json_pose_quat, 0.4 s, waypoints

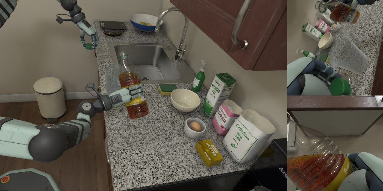R 638 16 171, 71 66 -24, 64 -46 62, 74, tips 13 -1 105, 17 89 102, 2 82 107, -12 83 103. L 472 305 218, -1 0 -100, -87 50 0, 29, tips 12 -18 104, 17 -59 105, 3 -61 105, -10 -55 102. Camera 461 -630 680, 26 74 -62, 96 -23 13
{"right": {"position": [0.638, 0.016, 0.171], "rotation": [0.019, -0.593, -0.518, -0.616], "gripper": 0.074, "thumb": [0.013, -0.001, 0.105], "index": [0.017, 0.089, 0.102], "middle": [0.002, 0.082, 0.107], "ring": [-0.012, 0.083, 0.103]}, "left": {"position": [0.472, 0.305, 0.218], "rotation": [0.003, 0.499, -0.866, -0.001], "gripper": 0.029, "thumb": [0.012, -0.018, 0.104], "index": [0.017, -0.059, 0.105], "middle": [0.003, -0.061, 0.105], "ring": [-0.010, -0.055, 0.102]}}

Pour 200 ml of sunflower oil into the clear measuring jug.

{"right": {"position": [0.655, 0.027, 0.170], "rotation": [-0.094, -0.559, -0.591, -0.575], "gripper": 0.059, "thumb": [0.013, 0.021, 0.106], "index": [0.018, 0.087, 0.103], "middle": [0.004, 0.069, 0.106], "ring": [-0.011, 0.076, 0.105]}, "left": {"position": [0.472, 0.306, 0.218], "rotation": [0.003, 0.500, -0.866, -0.001], "gripper": 0.014, "thumb": [0.014, -0.040, 0.098], "index": [0.018, -0.046, 0.102], "middle": [0.004, -0.053, 0.103]}}
